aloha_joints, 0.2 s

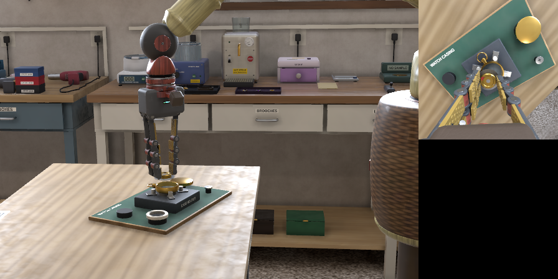R joints -41 43 22 67 1 48 74, 564 475 99, -1 1 -100, -55 -84 0, 31. Torso joints 303. Camera -165 1702 492, 44 -87 -23, -90 -44 -2
[-0.722, 0.751, 0.376, 1.174, 0.016, 0.837, 1.290, 0.23, 0.303]

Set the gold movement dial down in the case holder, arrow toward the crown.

[-0.718, 0.735, 0.385, 1.192, 0.016, 0.823, 1.581, 0.20, 0.303]
